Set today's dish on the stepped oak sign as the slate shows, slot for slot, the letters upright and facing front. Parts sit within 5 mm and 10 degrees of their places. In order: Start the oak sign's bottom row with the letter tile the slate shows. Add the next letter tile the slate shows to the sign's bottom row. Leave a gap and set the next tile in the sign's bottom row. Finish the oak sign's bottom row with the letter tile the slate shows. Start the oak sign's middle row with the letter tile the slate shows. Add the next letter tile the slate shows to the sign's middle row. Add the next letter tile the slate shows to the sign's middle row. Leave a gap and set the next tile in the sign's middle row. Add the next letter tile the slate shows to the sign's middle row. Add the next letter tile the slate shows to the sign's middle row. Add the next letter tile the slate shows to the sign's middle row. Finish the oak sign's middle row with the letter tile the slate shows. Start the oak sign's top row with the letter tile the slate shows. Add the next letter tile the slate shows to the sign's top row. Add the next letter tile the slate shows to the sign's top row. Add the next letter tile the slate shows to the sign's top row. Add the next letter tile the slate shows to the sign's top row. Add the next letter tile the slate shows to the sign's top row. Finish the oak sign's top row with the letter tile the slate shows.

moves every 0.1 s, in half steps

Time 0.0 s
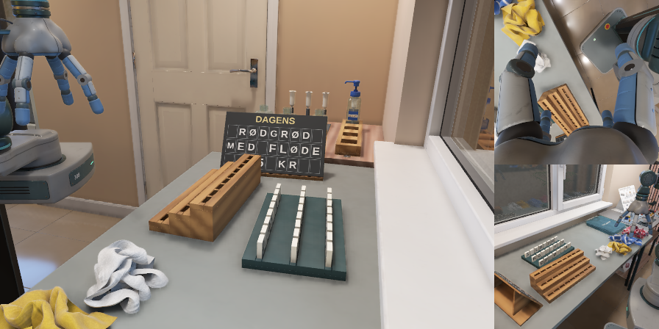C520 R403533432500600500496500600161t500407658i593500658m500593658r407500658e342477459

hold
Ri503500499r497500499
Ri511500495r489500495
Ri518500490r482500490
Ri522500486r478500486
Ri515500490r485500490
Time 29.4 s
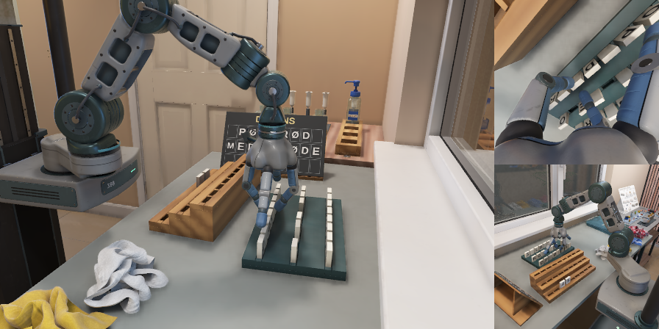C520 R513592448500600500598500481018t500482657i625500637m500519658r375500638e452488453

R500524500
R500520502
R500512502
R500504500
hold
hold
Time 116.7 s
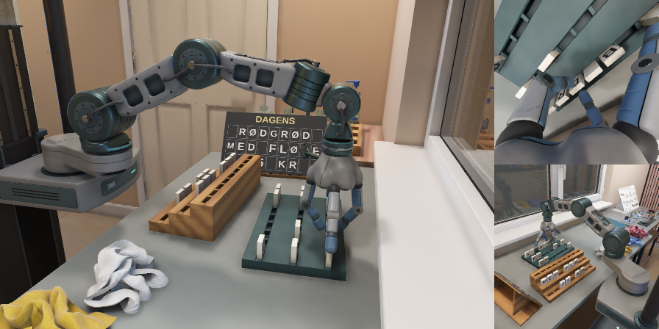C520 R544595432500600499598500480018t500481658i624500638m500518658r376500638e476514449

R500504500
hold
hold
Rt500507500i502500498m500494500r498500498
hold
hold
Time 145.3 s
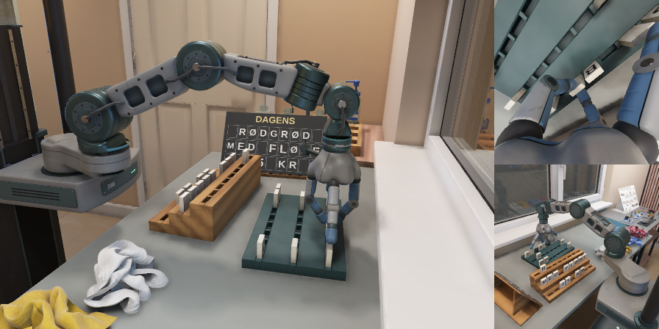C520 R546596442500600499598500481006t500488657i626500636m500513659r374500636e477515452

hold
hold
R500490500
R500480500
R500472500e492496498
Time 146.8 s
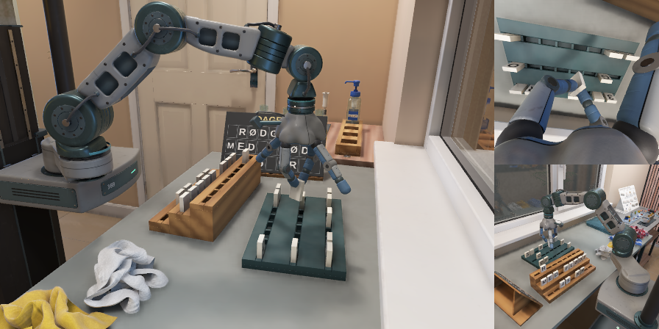C520 R528578456502600503568496573006t500489657i626500636m500514659r374500636e457497452

R446480567503418496500
R447484573503418496500
R447486575503418496500
R447486573501420496500
R447488575501420494500
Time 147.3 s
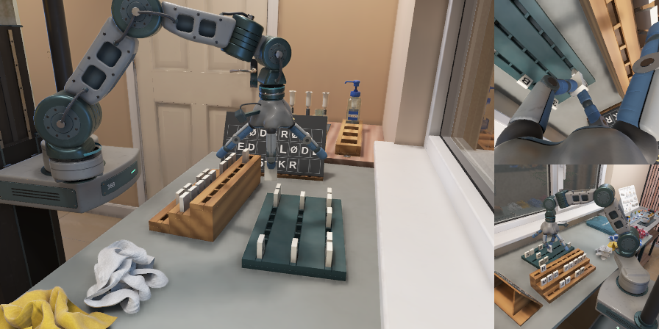C520 R514574474503600506506494600006t500489657i626500636m500514659r374500636e444490456

R449490574501418494500
R452494572501418494500
R456496569502418492500
R459498564502420492500
R462500558502424492500e478500510
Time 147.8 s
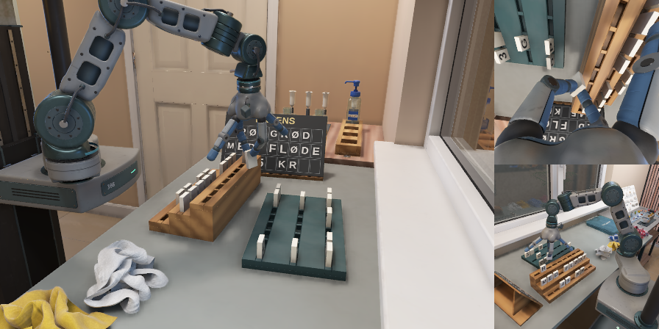C520 R501572494504599510430496571006t500489657i626500636m500514659r374500636e436486461

R468502553501430494500
R472504541501438494500
R479508535501450494500
R488506522501468496500
R492504511500482498500
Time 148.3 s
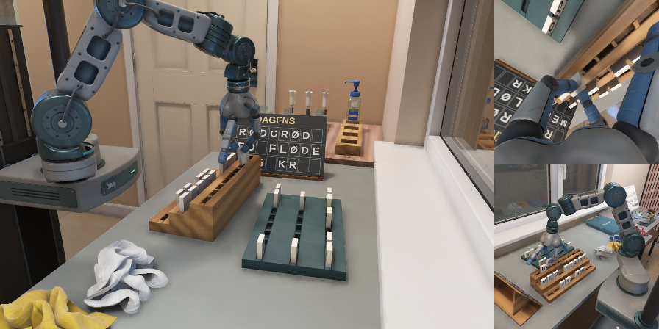C520 R495574503504599512406500533006t500489657i626500636m500514659r374500636e432486463

R497502506
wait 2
R500500498500500500500
hold
R500500500
hold
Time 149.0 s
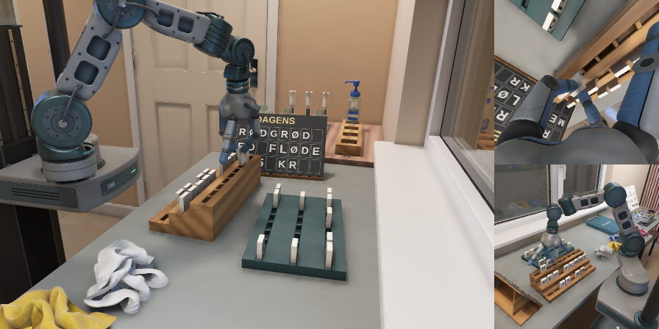C520 R495574504504599512405500531006t500489657i626500636m500514659r374500636e432486463

R502500500501500504500
R504502501502498511500
R504504501503498515500
R504504501504498513500
R500506498502498509500
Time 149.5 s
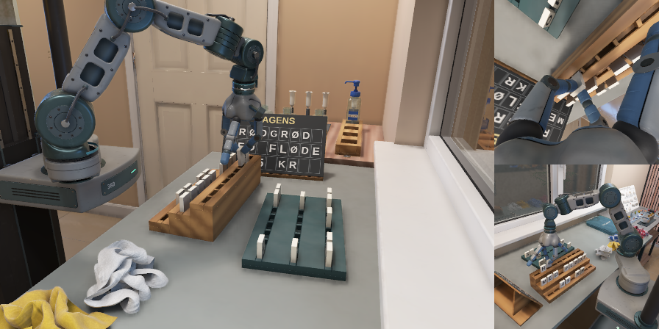C520 R495575504495599514405491530006t500489657i626500636m500514659r374500636e438488464

R500510498
R498508498
R497504495
R498502498
R502506502496500501500
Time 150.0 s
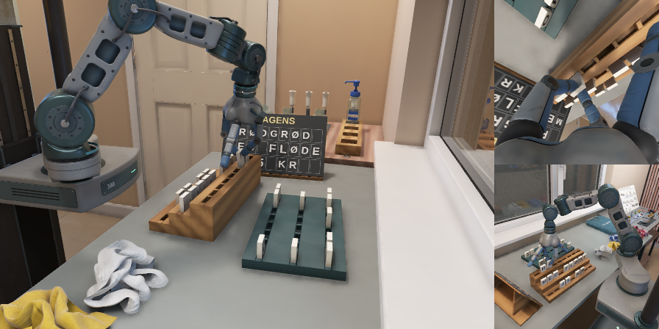C520 R495576503494599514405489529006t500489657i626500636m500514659r374500636e439488463

R503510507489500504500
R502510509487500506500
R502510509487500504500
R503508507487500502500
hold
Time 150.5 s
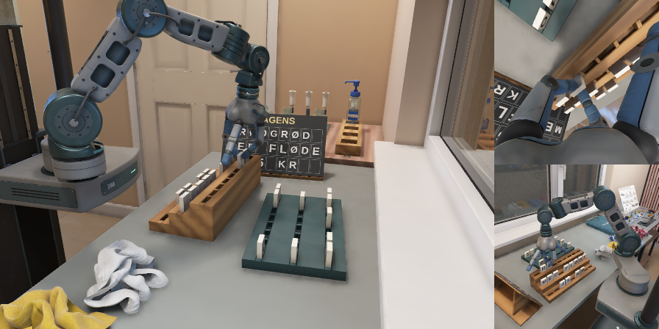C520 R495579505490599504405489531006t500489657i626500636m500514659r374500636e443490469

hold
R500500500500500500500
hold
Rt500499501m500498499
Rt500500501m500499499
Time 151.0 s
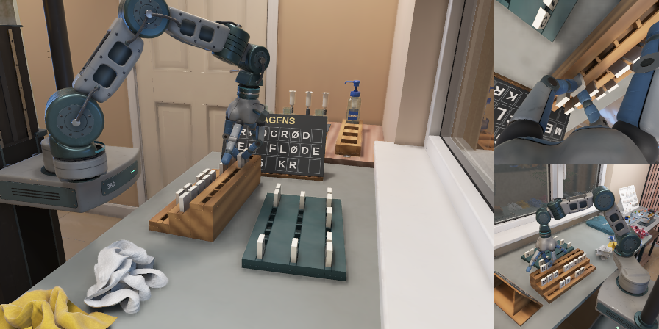C520 R495579505490599503405490531006t500489657i626500636m500514659r374500636e443490470

R498498500t500499500m500501500
R498492502t500498499m500503500
R498484500500504500500t500495499m500505500
R503476496498516500500t500494500i499500501m500505499r501500501
R510474492496532501500i498500502m500502499
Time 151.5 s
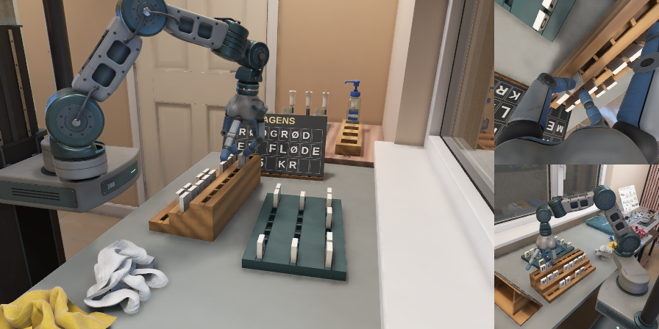C520 R495576505490599503407490535017t500483657i626500636m500519659r374500636e442489469

R519478487496548501500m500500499r502500502
R528484481494562501500m500499499
R537490477492570498500
R544496474492576498500
R548504471494580499500
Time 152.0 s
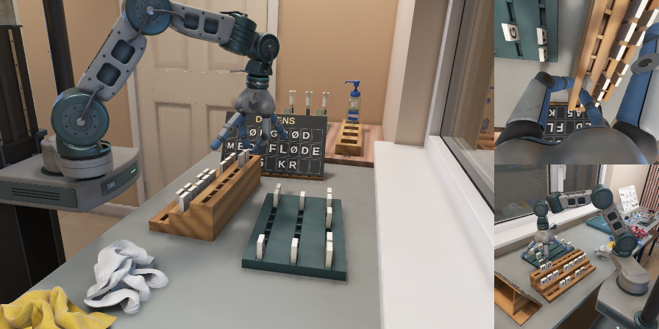C520 R504572500492600502442494581019t500481657i624500638m500519658r376500638e446489468

R553510465494582501500e532520494
R560514465494582501500
R562518463492582498500
R564520463493582497500
R564522461494582497500
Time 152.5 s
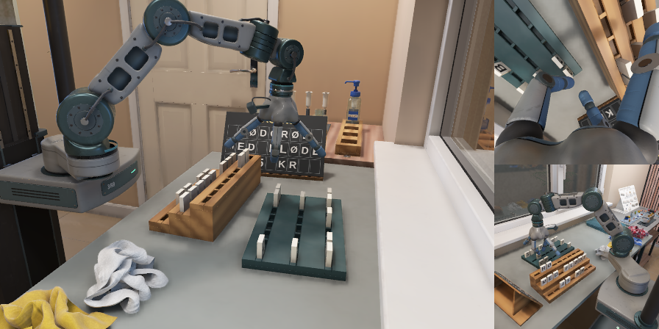C520 R519576490494600502514499599019t500481657i624500638m500519658r376500638e456494468

R567524460494582497500
R566528462494582497500
R564528465496580497500
R562526465496580497500
R558526464496582497500
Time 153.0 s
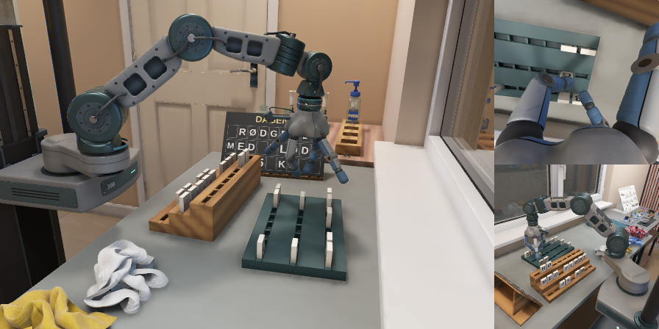C520 R537583480496600501579502562019t500481657i624500638m500519658r376500638e470503468

R555526468496582497500e539538499
R550524471497578495500e535538499
R544522474497572495500
R534518480498560498500
R527514485498550498500
